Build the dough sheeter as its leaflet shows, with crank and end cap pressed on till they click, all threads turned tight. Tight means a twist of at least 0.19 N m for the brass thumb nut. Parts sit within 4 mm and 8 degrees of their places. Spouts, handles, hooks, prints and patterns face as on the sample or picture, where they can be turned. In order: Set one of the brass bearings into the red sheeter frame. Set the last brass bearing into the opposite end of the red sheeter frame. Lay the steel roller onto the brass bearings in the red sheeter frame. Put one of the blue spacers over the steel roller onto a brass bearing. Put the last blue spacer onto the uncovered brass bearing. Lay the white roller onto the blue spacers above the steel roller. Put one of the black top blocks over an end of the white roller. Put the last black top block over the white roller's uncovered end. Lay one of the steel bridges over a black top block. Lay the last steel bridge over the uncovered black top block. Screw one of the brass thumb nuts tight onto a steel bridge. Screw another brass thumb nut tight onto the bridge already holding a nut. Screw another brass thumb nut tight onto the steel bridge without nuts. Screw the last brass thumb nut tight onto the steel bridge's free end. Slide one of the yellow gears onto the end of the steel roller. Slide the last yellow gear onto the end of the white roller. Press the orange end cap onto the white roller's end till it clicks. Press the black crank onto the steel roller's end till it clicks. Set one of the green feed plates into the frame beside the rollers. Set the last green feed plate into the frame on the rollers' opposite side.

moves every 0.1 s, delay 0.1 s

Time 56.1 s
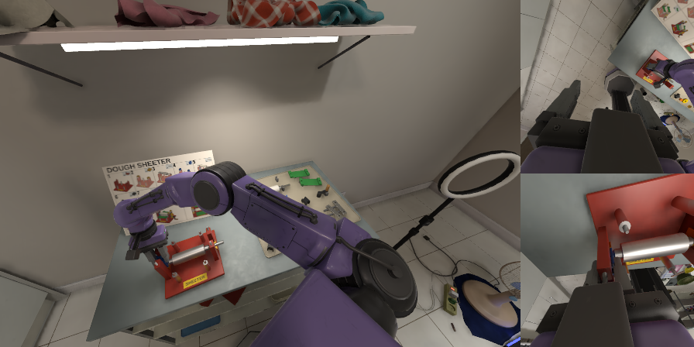C542 R414659312510596475592500539026e480564311 L360564271500600500574500568094e412518205 E458542

hold
hold
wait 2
R500494500
R500487500
R500472500
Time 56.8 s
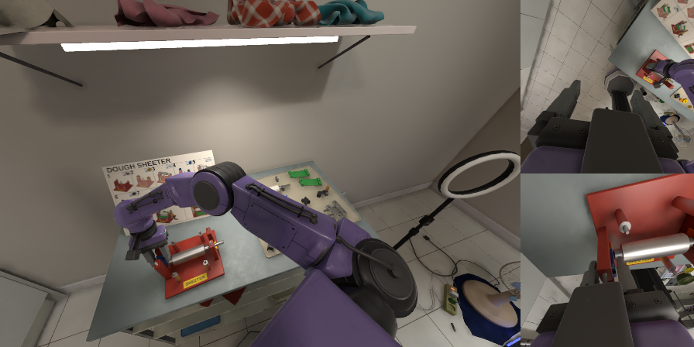C542 R414658312510596475592500539035e480563310 L360564271500600500574500568094e412518205 E458542

R501461500e509475502
R503451501e512469502
R506449503e515468503
R516458509501501500500
R528470515502502500500
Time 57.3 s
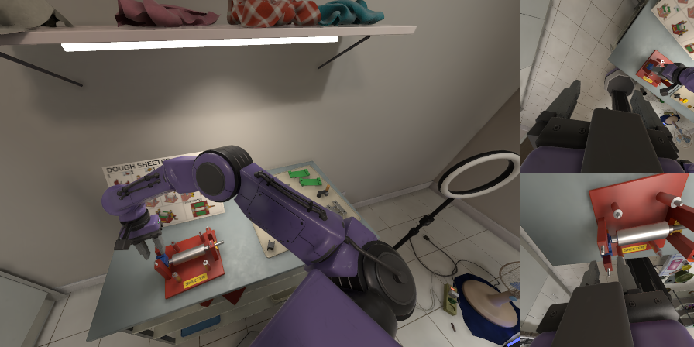C542 R415642312510597476592501539035e484553311 L360564271500600500574500568094e412518205 E458542

R544485524503503500500
R556494531503504500500
R565500536503504501500
R568502538503505501500e548471519
R569503538504504501500e549475517
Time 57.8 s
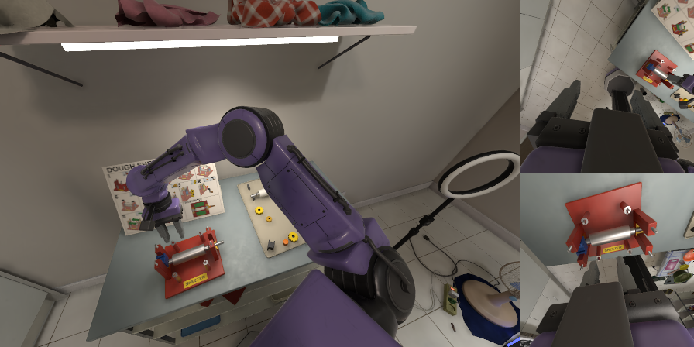C542 R436635324507598480594500534035e503534318 L360564271500600500574500568094e412518205 E458542

R569504538504505500500e548480515
R569505538504504500500
R569506538504505500500
R569507538504504501500
R569508538505505501500
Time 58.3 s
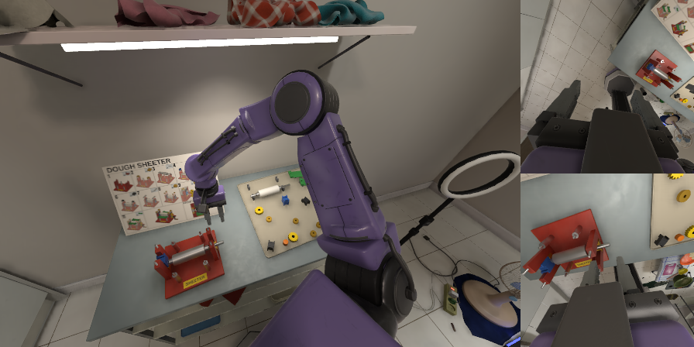C542 R466637340504599485596500527035e524526323 L360564271500600500574500568094e412518205 E458542

R569510538505505500500e544496507
R569511538505505500500
R569512539504504500500
R569513539504504500500
R569514539504504500500
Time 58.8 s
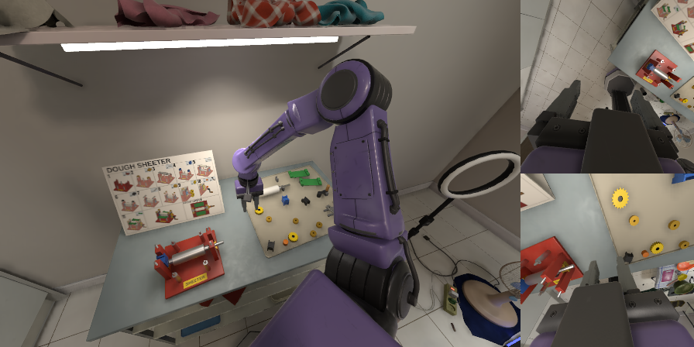C542 R496641357501600491598501520035e543526326 L360564271500600500574500568094e412518205 E458542

R569515539505505499515e536509505
R568516539505505499500
R566519537505505499500
R558525532504504500500
R548531527504503500500
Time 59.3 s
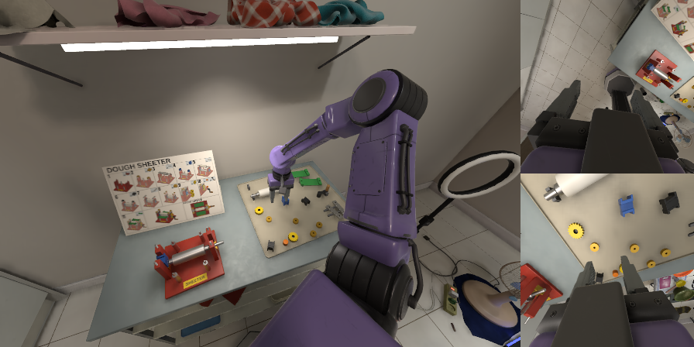C542 R525648373500600497599501514050e558532329 L360564271500600500574500568094e411518205 E458542

R533534519
R521533512502501499500e505523514
R510525506
R504517503
R501508501
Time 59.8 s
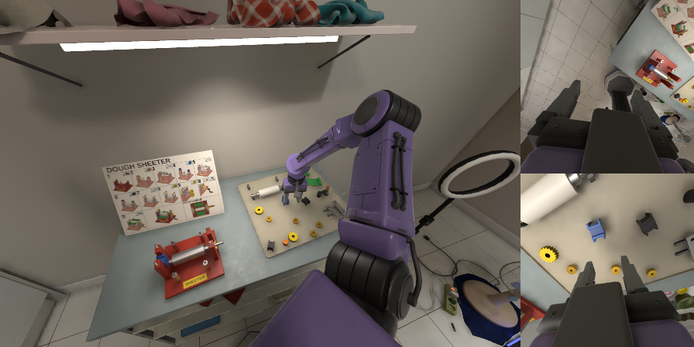C542 R536661379500600499599501511050e561540333 L360564271500600500574500568094e411518205 E458542

hold
hold
hold
R499500504500499500500
R497500509500497500500
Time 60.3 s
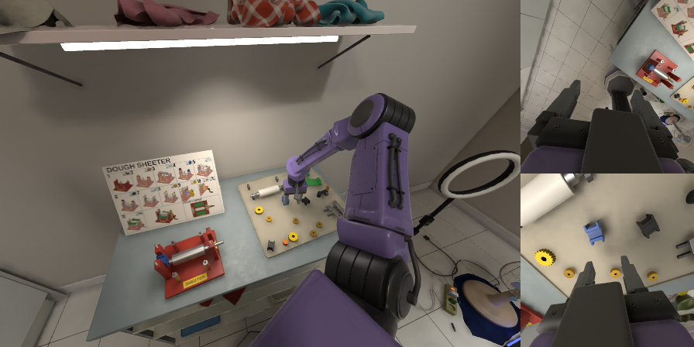C542 R536663379500600500599500511050e561541335 L360564271500600500574500568094e412518205 E458542

R494500517500495500500
R491500523500493500500
R490500525500492500500
R490500523500492500500
R493500517501494500500
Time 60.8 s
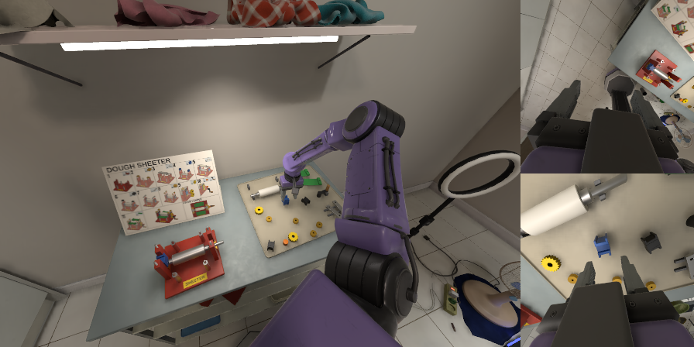C542 R533663387500600499598500520050e560545337 L360564271500600500574500568094e412518205 E458542

R495500511501496500500
hold
R499499502500499500500
hold
hold
R500500500
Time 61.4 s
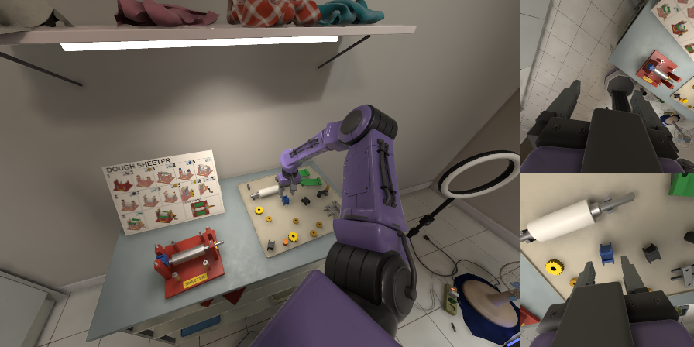C542 R532663391500600500597500525050e559548339 L360564271500600500574500568094e412518205 E458542

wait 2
R500505500
R500511501
R500520501
R500524501e497517508
R500522500e499516507
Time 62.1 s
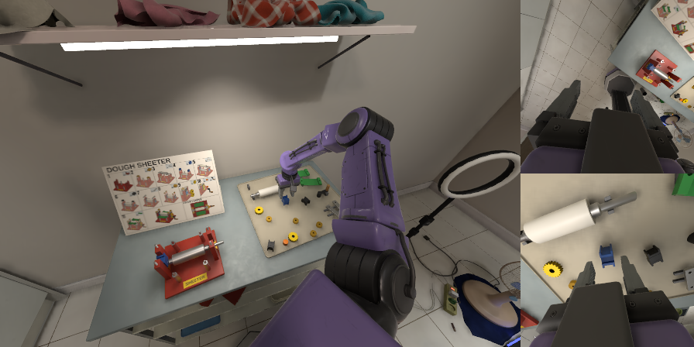C542 R532667392500600500597500525050e558552341 L360564271500600500574500568094e412518205 E458542

R500516500
R500508500
hold
R500500500
hold
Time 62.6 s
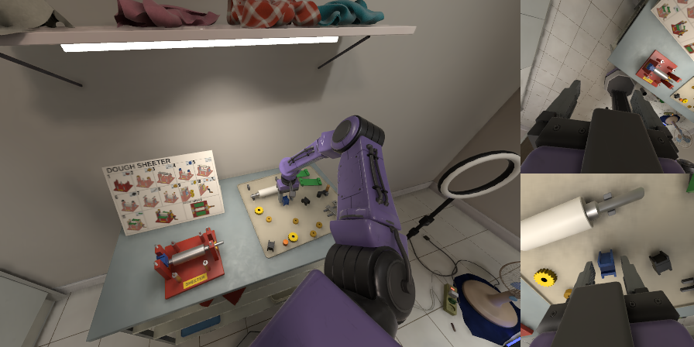C542 R531673392500600500597500525050e557555342 L360565271500600500574500568094e412518205 E458542

hold
R500500500500500500460
R500500500500500500460
R500500500500500500468
hold
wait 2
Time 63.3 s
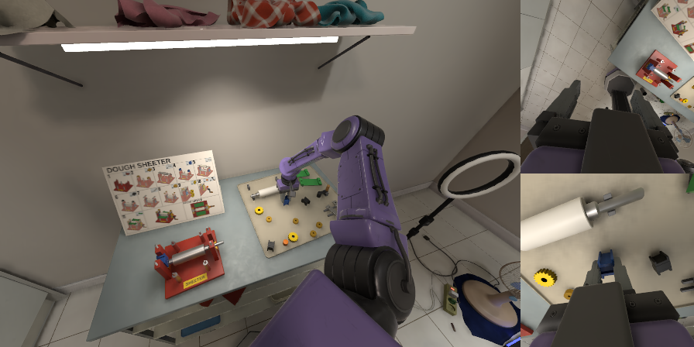C542 R532673392500600500597500525026e558556342 L360565271500600500574500568094e412518205 E458542

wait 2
R500494500
R500486500
R499472500
R499460498
R494445495
R489437490e507461477
